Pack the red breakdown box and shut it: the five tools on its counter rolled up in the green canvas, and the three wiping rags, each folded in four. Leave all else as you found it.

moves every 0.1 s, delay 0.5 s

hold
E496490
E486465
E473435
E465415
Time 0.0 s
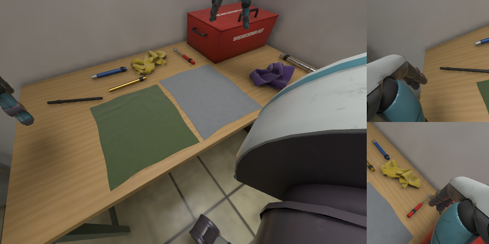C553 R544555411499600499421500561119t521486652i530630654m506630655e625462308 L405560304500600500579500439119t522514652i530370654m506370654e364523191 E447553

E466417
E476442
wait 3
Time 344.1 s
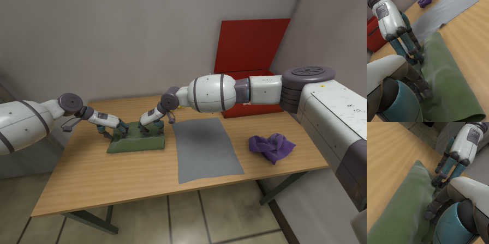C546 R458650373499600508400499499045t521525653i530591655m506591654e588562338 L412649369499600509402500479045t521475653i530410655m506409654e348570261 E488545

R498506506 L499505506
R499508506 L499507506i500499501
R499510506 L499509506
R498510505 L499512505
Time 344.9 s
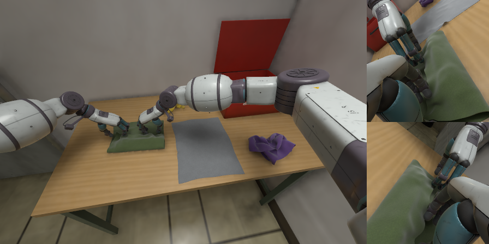C546 R456651377498600508400499499045t521525653i530591655m506591654e585564339 L411650373499600509402501479045t521475653i530410653m506409654e350572264 E488545

R501500493e501496501 L501499493i500501500
R501499495 L501500495
L500501498
R500500500
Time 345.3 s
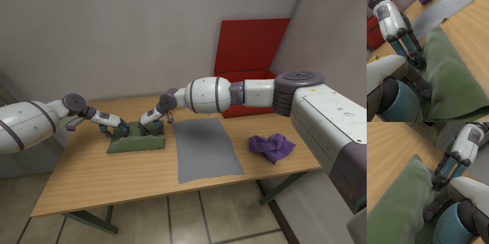C546 R456655377499600508400499499045t521525653i530591654m506591654e584565338 L411654373499600508402501479045t521475653i530409655m506409654e351573264 E488545

hold
hold
hold
R500498501499499500500t500499500i500501500m500501500 L500498501499501500500t500501500i500499500m500499500
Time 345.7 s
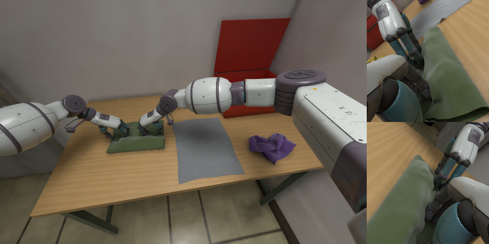C546 R456654375499600509400499499045t521525653i530591654m506591654e584564339 L411654371498600509402500479045t521475653i530409655m506409654e350573263 E488545

R500496503498499499500t500497500i500502500m500503500 L499496503498501500500t500502500i500498500m500498500
R500494507497499499500 L498493506498501499500i500497500m500498500e504495509
R500493510497499500500i500502500 L497492509497502499500i500498500
R501492515497497500500t500497500i500503500m500502500 L497491514497504499500t501503500i500497500m500497500
R502491520497496500500t500498500 L497491519496506499500t501502500i500499500m500499500
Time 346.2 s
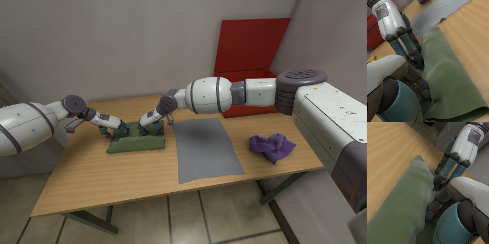C546 R456654375499600509400499499045t521525653i530591654m506591654e585564338 L412654371498600509402500479045t521475653i530409655m506409654e350573263 E488545

R503490524497495500500t500497500i500503500m500503500 L496491523496507500500t500504500i500497500m500497500
R503492525497495500500m500502500 L497491525497507500500t500502500i500499500m500499500
R501495524498494500500t500497500i500503500m500503500e484505503 L497494524498507500500t500504500i500496500m500496500
R499497525498494500500i500501500m500501500e480504503 L497497524499507499500t500501500i500499500m500499500
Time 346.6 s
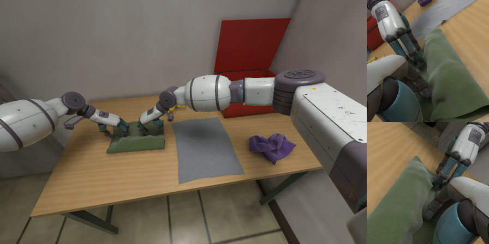C546 R456652377499600505400499497050t521523653i530593654m506594654e584564339 L411651373500600506402501481049t521477653i530407655m506407654e352572266 E488545

R497502524499494500500t500497500i500503500m500503500 L498502522499506500500t500503500i500497500m500497500
R497506523500495500500t500498500i500501500m500501500 L499506521500505500500t500501500i500499500m500499500
R498510519501496500500t500498500i500502500m500502500 L501508517t500503500i500497500m500497500
R498507515501497500500 L502508512500502501500i500498500e515500514
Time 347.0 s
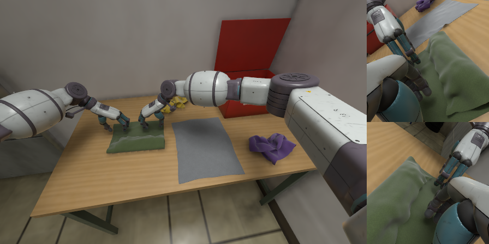C546 R457649386499600501400499490056t521520653i530596654m506596654e580567339 L410648381501600501401501490055t521480653i530404655m506404654e359572276 E488545

R499504507 L502504506
hold
hold
R500500500
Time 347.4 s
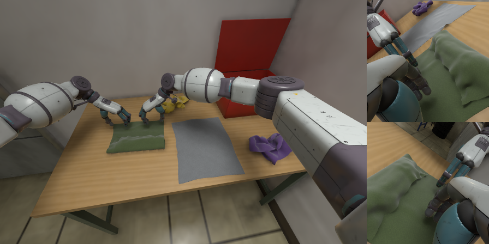C546 R457649395498600499402498482061t521517653i530599654m506599654e572570340 L409648390503600500400503499060t521482653i530402655m506401654e369573287 E488545

hold
R500502501 L500502501
R500503500 L499503501
R500505501 L500505502
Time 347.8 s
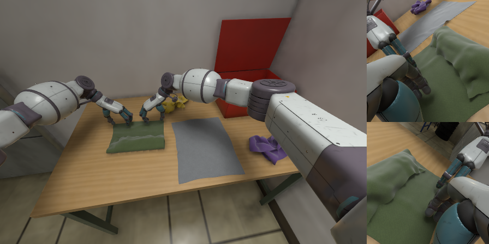C546 R456651399498600500402498479063t521516653i530600654m506600654e568572340 L409650393502600499400502500064t521484653i530400655m506400654e373573291 E488545

R500508501 L500507503
R500508501 L501508503
R500508501 L500507501
R500505501 L500506500
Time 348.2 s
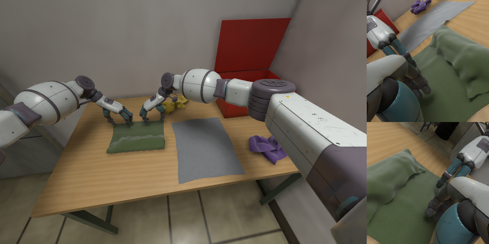C546 R456651399498600500402498480063t521516653i530600654m506600654e568572340 L409650393502600500400502500064t521484653i530400655m506399654e373573291 E488545

R500505500 L500505500
R500504499 L500504500
R500504500 L500503500
L500503500
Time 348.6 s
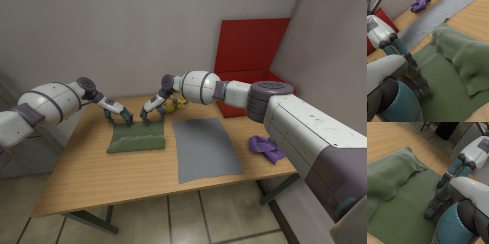C546 R456654399498600500402498480063t521516653i530600654m506600654e567574340 L409653394502600499400502500064t521484653i530400655m506399654e375575292 E488545

R500504500
Rt501499501
R500504500499500500500
hold
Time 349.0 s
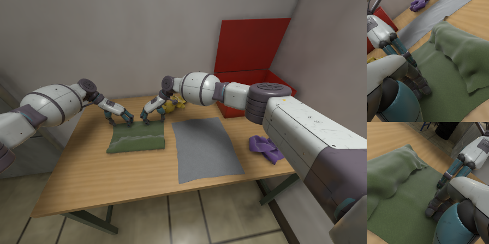C546 R456655400498600500402498480063t521516653i530600654m506600654e566575340 L409654394502600500400502500064t521484653i530400655m506399654e376576292 E488545

hold
R500504500t501501500i500499500m500498500 L501503500t501498500i500502500m500502500
R499504499t501505500i500497501 L502504500500500499500t501495500i500503500
R498504499t502515498i500491499m500495499 L502504500t501484498i500509499m500505499
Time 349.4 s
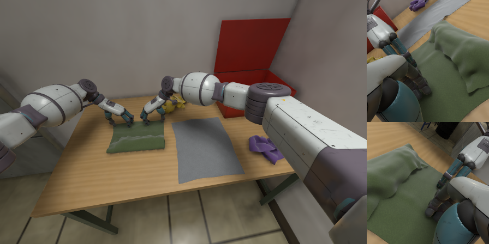C546 R456655400498600500402498480063t521516653i530600654m506600654e566575340 L409655395502600500400502500064t521484653i530400655m506399654e376576293 E488545

R497504499t502527496i500484498m500492499 L502504500t502473496i500516498m500508498
R497504500t503530494i500481497m500489498e499500499 L503504500t502470494i499518497m500510498
R497503500t502523494i500485497m500489498e499499500 Lt502477495i499515497m500511499
R498502500500500501500t501509498i500492499m500490499e499500500 L502502500t501490498i500510498
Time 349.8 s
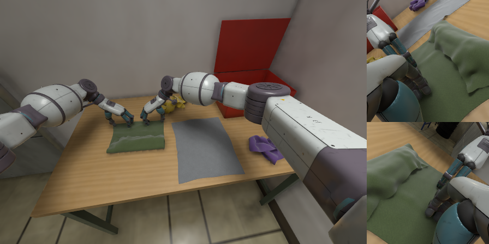C546 R456655400499600500402499480063t521516653i530599654m506599654e565575340 L409655395501600500400501500063t521484653i530401655m506400654e376576292 E488545

Rt499499501i500498500m500494500 L502501500t500500501i500503500m500505500
R499501500t499492503i500503502m500498501 L502501500t499508503i500497502m500502501
R499502500t499486504i500508502m500502501 L502501500t498514504i500493502m500500501
R498502500t499483504i500510503m500504502 L502501500t498517505i501490503m500498502
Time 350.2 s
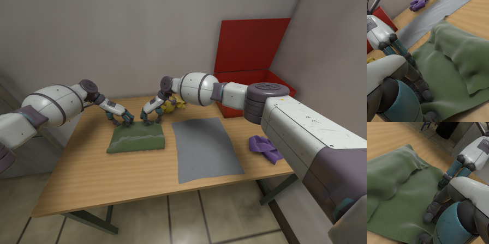C546 R455656399498600500402498480021t523544649i530581652m506591653e565575340 L411655394502600500400502500022t523456649i529417652m506410653e376576292 E488545

R497502500t499488503i500507502m500501501 L502502501i501493502m500500501
R497503500t499490503i500505502m500500502 L502503501t499511502m500500501
R498504500t499492502m500499501 L501505501500500499500t500508501
Rm500499500 L500505501t500508501
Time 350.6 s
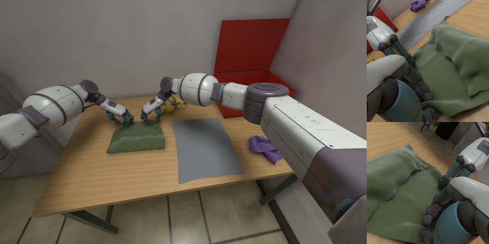C546 R454656399497600500402497479016t523544649i530577652m506584653e564575340 L411655394502600500400502500016t523455650i529422652m506415653e376577292 E488545

R500505501t500494501 Li500501500
Rt500494501 Lt500507501
hold
Ri500500499
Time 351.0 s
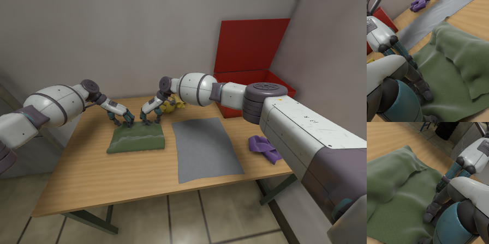C546 R453656399498600500402498480033t521533653i530586655m506586655e563575340 L412655395502600500400502500032t521467653i530414654m506414655e376576293 E488545

Rt501500500i500497499 L499505500t500503501m500501500
R500505501t501506499i500494499m500498500 Lt500493499i499505499m500503499
Rt501513497i500490498m500496498 Lt501484496i499510497m500506498
Rt502518495i500488497m500494498 L500505501t502477494i500514496m500508497
Rt502523493i500486496m500492497 Lt503477493i500513496m501508497
R498503500t502516495 Li500509498m501506499
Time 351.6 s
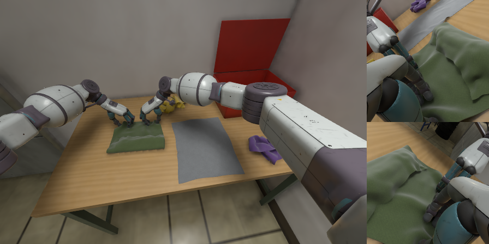C546 R453655399498600500402498480034t521531653i530586655m506585654e563575341 L413655395503600500400503500034t522469653i530415654m506414655e376577293 E488545

Rt501507499i500495499m500496500 Lt500495499i500504500
Rt500501501i500498500m500499501 L500501500t500500501i500502501m500501501
Rt499499501i500498500 Lt500501502m499501501
Rt499497502i500499501m500500501 Lt500503502i500500501
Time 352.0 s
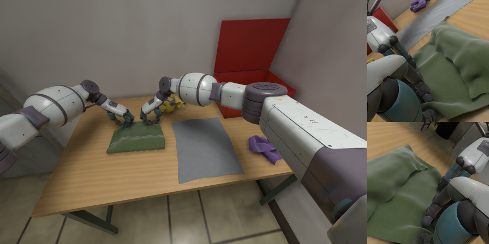C546 R453656399498600500402498480011t522545650i530574652m506580653e563575340 L413656394503600500400503500006t523451649i530427651m506422652e376577292 E488545

Lt499504502i500499501m500501501
R499503500m500499501 L501503500t499504502
Rt500502500i500498500m500498500 Lt500503501m500501501
Rt500506499i500496499m500497500 Lt500498500i500502500m500502500
R499503501t500505499 L500504501m500502500
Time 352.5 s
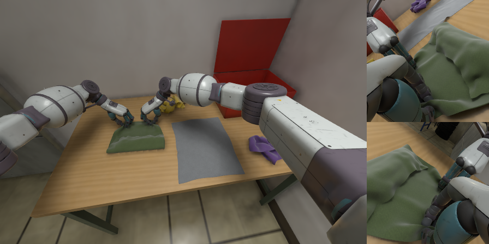C546 R453656399498600500402498480002t523551649i530570652m506575652e563575340 L413656394503600500400503500001t523450650i530430652m506426653e376577292 E488545

R498504500t501512496i500491497m500495499 Lt501491497i500506498m500504499
R498504500 L501504501t501488495i500509497m500505498
Rt501515494i499489496m501495498 Lt501485494i500510496m500506498
Rt502519492i499486495m501495498 Lt502482493i499513495m500506498
R498504500t502520492 L501504501t502481493i499513495m500506498
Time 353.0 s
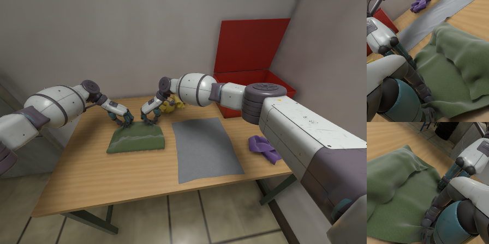C546 R452656399497600500402497480001t522550651i530569653m506573653e563575340 L413655394503600500400503500002t522451651i530430653m506427653e376577292 E488545

Ri500485495 Lt502480492i499514495
Rt502521492i499485494m500496499 L501504501m501506498
Rt502521491i499484494 Lt503480492i500516494
Rt502522491m500495499 Lt503479492
Lm500506497
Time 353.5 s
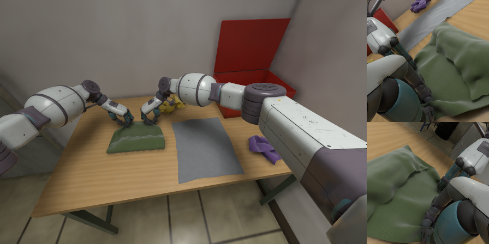C546 R452656399497600500402497480000t522551651i530569653m506568652e563575340 L414655395503600500400503500000t522449650i530431653m506431653e376577293 E488545

Ri500483493m500495498 Li499516494
Rt503523490 Lt502478491
Ri499483493
Rt502523491 Li499516493m500507497
hold
R499503501 L500504500
R499501500t502523490m500495498 L500501500i499517493
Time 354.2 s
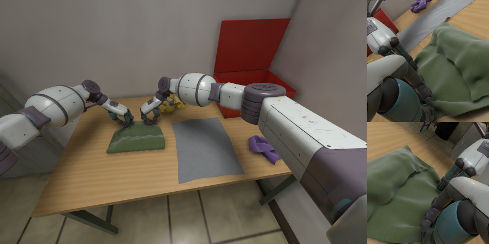C546 R452656399497600500402497480000t523551651i531568654m506566652e562576340 L414655395503600500400503500000t522449651i530431654m506433653e377577293 E488545

R500498500i499482493 L499498500
R501494500 L499493500
R501490499t502524490 L499489499
R501487498i498482492 L499488498t503477490e494490498
R501489498 L498490498e495492499
R501492500i497481492m501494497 L499492499
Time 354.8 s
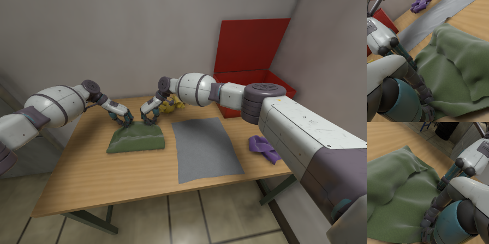C546 R452656399498600500402497480000t522551651i530568654m506566653e563575340 L414655394503600500400503500000t522449651i531432654m505433653e376577292 E488545

R501496500 L500495500
hold
hold
R500501499
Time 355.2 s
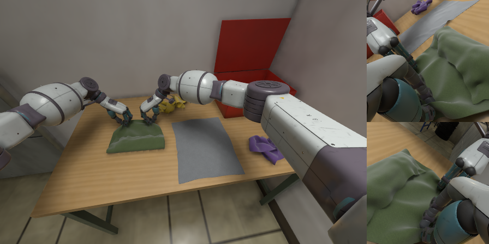C546 R452651398498600500402498480000t522552652i532568654m505565653e564574340 L414651394503600500400503500000t522449651i531432654m505433653e375575291 E488545

hold
hold
hold
hold
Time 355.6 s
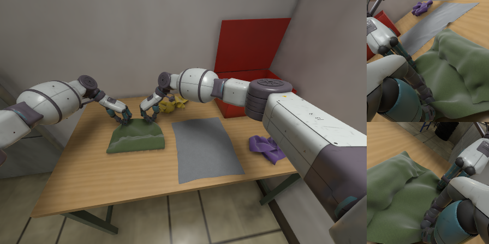C546 R453650398498600500402498479000t521552651i530568654m506565653e565572340 L414649393503600500400503500000t522449651i531432654m505433653e373573291 E488545

R500501500
hold
R500501500
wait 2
R501495498501500500500e505493501 L499495498501500501500
R502490494503501500500e511487502 L500490495503499502500
R503482490505501499500 L500483490505499503500
R504480484507501499500 L500481485506499503500m501507497
R504480481508501500500 L500481482507499502500
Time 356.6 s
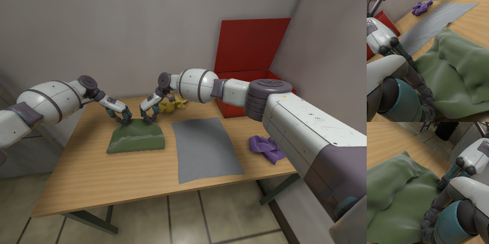C546 R453650398498600500402498479000t521552651i530568654m506565653e565572340 L414649393503600500400503500000t522449651i531432654m505433653e374573291 E488545

R504483479508501501500 L501483480508498501500
R504485478508501501500 L501485478509498501500
R505487477508501502500e525480498 L502487476509499501500e472491467
R505490475508501502500 L502491473508499501500
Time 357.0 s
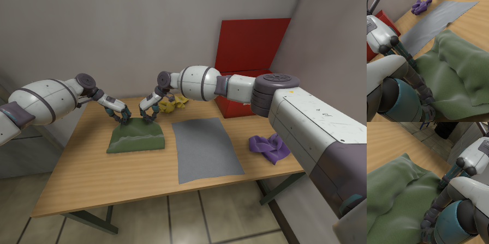C546 R453646395499600504402499480000t521552651i530568654m506566653e569568341 L414645391500600505400500500000t522449651i531432654m505433653e369571287 E488545

R505494474508501502500 L502495472508499501500
R505498473508501501500 L502498472508499500500
R505500472508501501500 L502500472508499500500
R505501472508501502500e516491496 L502502471508499501500e482497466
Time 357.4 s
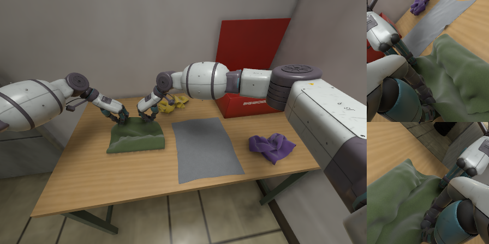C546 R454639387498599516402501482000t521552651i530568654m506566653e579561340 L414638384497599516400497497000t522449651i531431654m506432654e358568276 E488545

R505502472508501502500e515496495 L502503471508499501500e483496467
R505504472508501502500e514504495 L503504472508499500500e485497467
R505507472508501502500e513513494 L502507472508499500500
R504511475508502502500 L502510473508499501500
